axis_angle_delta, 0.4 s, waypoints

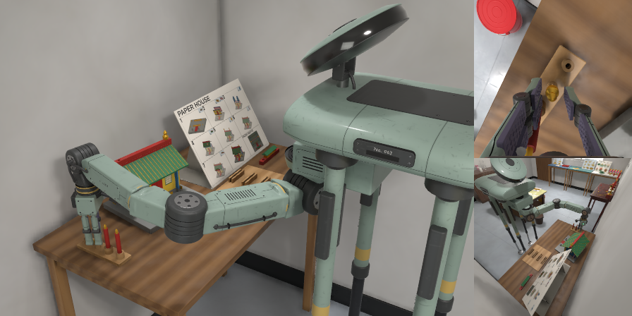R 733 315 55, 0 1 -100, 56 -83 0, 31. Base. Camera -272 1043 893, 51 -73 -45, -82 -57 -1

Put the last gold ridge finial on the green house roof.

position: -0.1 0.1 -1.1; rotation: -0.28 -0.94 0.21 0.2
base: 0.0 0.0 0.0
